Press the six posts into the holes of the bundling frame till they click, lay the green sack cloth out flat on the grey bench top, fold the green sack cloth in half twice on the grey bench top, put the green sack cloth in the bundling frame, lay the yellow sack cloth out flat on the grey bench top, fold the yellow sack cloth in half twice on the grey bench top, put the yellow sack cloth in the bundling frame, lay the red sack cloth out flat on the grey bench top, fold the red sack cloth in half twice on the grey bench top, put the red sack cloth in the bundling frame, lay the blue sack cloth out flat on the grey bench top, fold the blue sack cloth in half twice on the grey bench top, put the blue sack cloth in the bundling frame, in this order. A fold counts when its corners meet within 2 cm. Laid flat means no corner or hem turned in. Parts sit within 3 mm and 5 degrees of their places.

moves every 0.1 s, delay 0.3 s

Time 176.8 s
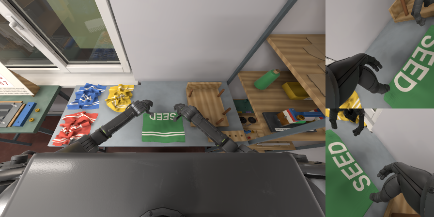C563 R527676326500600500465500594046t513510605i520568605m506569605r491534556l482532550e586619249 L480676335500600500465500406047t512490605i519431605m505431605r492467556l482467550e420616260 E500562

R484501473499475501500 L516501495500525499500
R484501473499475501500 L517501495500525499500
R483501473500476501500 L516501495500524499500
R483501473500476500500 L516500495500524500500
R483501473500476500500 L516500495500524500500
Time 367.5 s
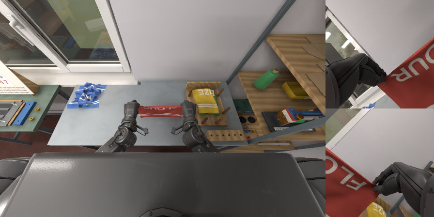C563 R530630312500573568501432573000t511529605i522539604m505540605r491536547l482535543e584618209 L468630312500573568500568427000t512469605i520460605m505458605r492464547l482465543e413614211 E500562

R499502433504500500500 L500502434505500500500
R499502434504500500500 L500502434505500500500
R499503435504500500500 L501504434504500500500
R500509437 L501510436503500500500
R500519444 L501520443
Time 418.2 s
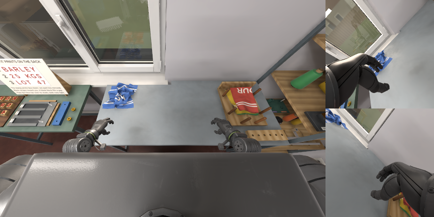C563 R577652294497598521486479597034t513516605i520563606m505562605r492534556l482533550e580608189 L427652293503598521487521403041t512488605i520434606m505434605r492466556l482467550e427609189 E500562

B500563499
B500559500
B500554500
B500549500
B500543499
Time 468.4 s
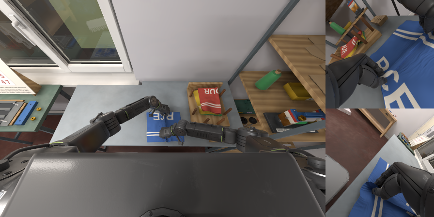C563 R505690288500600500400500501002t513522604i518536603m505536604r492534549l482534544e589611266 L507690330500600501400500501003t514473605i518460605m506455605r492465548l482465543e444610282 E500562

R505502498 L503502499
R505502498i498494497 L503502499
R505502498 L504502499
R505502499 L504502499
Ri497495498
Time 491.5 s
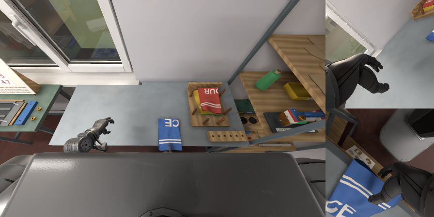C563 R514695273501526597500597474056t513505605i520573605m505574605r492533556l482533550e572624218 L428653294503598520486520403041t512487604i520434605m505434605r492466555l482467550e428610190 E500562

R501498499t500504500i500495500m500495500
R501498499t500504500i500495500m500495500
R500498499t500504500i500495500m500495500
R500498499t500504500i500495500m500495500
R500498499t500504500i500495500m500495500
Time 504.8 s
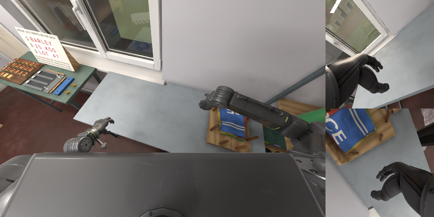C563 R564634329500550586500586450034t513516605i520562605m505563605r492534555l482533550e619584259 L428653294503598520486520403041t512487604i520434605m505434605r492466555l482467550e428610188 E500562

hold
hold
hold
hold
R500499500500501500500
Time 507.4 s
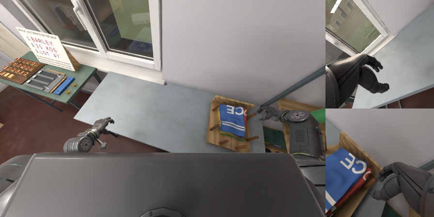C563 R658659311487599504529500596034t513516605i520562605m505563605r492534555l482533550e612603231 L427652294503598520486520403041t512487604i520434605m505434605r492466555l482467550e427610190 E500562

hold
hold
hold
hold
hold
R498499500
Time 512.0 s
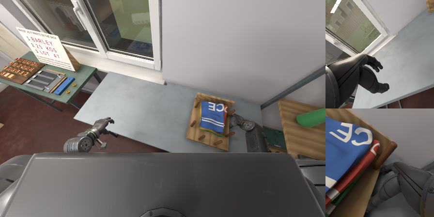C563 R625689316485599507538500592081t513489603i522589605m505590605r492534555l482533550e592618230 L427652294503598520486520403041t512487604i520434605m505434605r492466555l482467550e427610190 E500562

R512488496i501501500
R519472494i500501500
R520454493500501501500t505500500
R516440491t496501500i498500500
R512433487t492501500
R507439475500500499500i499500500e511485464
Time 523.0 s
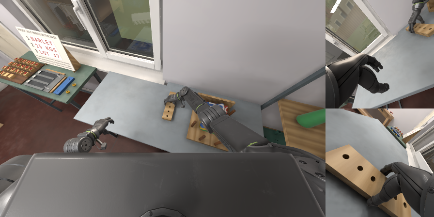C563 R518689351499600500404500527066t512498605i520576605m505576605r492535547l482535543e554606287 L428653294503598520486520403041t512487604i520434605m505434605r492466555l482467550e428610189 E500562

R501498498
hold
hold
R501498498
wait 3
R500499500t500512501i500492500m500492499r499501499
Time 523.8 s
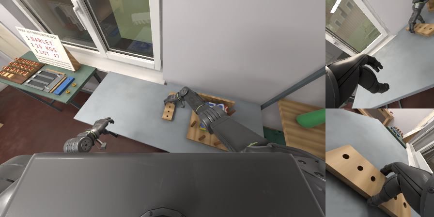C563 R518689351500600500404500527066t512498605i520576605m505576605r492535547l482535543e555606286 L428653294503598520486520403041t512487604i520434605m505434605r492466555l482467550e428610189 E500562

Rt500504501i500497500m500497500r500501500
Rt500499500i500501500m500501500r500499500
Rt500499500i500502500m500502500r500499500
Rt500499500i500502500m500502500
Rt500499500i500503500m500503500
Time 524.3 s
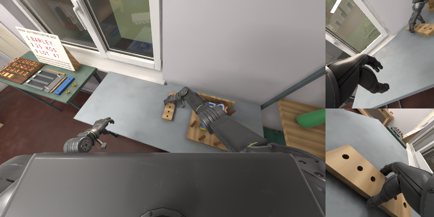C563 R518689351500600500404500527069t512495604i520577605m505577605r492535547l482535543e555606286 L428653294503598520486520403041t512487604i520434605m505434605r492466555l482467550e428610189 E500562

Rt500496499i500507500m500507500r500500501l500500501
Rt500495499i500511499m500511500r500499503l501498502
Rl500499503
Rr500499505l501498504
Rr500500504l500499505
hold
Rr500500503
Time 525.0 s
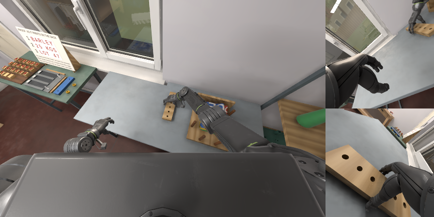C563 R518689351500600500404500527081t512489603i520589604m505589605r492534550l482534545e555606286 L428653294503598520486520403041t512487604i520434605m505434605r492466555l482467550e428610189 E500562

Rr500500502
R501497499l501500501
R501487499
R501475499
R501459499
R501447498
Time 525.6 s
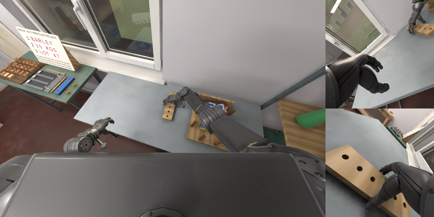C563 R518688351500600500404500527081t512489603i520589604m505589605r492534555l482532550e555606286 L428653294503598520486520403041t512487604i520434605m505434605r492466555l482467550e428610189 E500562

R501439497500500500500
R500436495500501500500
R496439484500505502500
R492444472501510504500
R489452461502514505500
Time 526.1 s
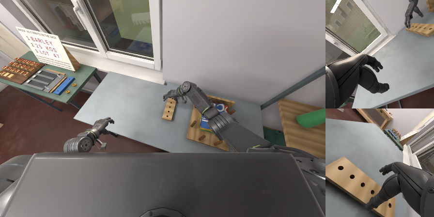C563 R518669351500600500404500528081t512489603i520589604m505589605r492534555l483532550e568611280 L428653294503598520486520403041t512487604i520434605m505434605r492466555l482467550e428610189 E500562

R487460456502515505500
R488469459502514505500
R490477467501511504500
R494486480501507503500
hold
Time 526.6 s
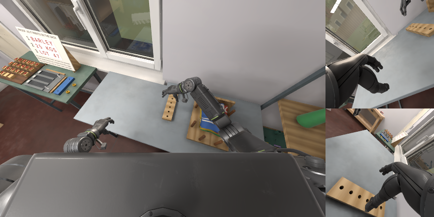C563 R514648339496600503410495542081t512489603i520589604m505589605r492534555l483532550e578616267 L428653294503598520486520403041t512487604i520434605m505434605r492466555l482467550e428610189 E500562

R500497496
hold
hold
hold
hold
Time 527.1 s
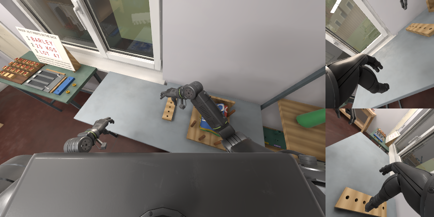C563 R512644332493600505414491550081t512489603i520589604m505589605r492534555l483532550e579618262 L428653294503598520486520403041t512487604i520434605m505434605r492466555l482467550e428610189 E500562

hold
hold
hold
hold
hold
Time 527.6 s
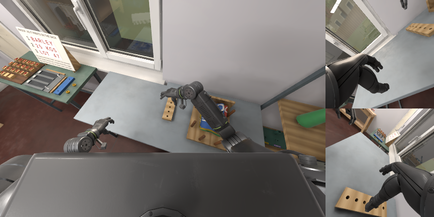C563 R512644332493600505414491550081t512489603i520589604m505589605r492534555l483532550e579618262 L428653294503598520486520403041t512487604i520434605m505434605r492466555l482467550e428610189 E500562

hold
hold
hold
hold
hold
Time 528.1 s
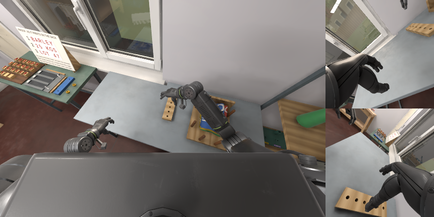C563 R512644332493600505414491550081t512489603i520589604m505589605r492534555l483532550e579618262 L428653294503598520486520403041t512487604i520434605m505434605r492466555l482467550e428610189 E500562

done
